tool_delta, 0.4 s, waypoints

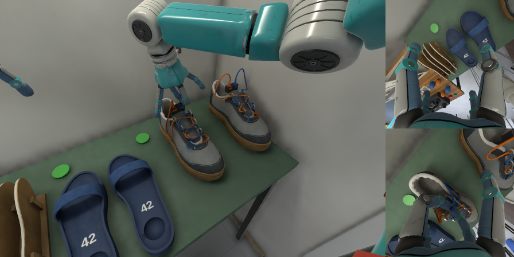R -34 309 431, 22 97 14, 55 -1 -84, 1, tips 0 -7 111, 75 0 122, 0 8 111, -81 0 120. L -309 150 193, 0 100 0, 81 0 59, 126, tips 0 73 123, 73 0 123, 0 -73 123, -73 0 123. Base. Head -36 44. Camera 462, 0 70 71, 100 0 0

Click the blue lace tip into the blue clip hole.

R498500510500500500499t500517485i500500500m500476476r496500498 L500500500
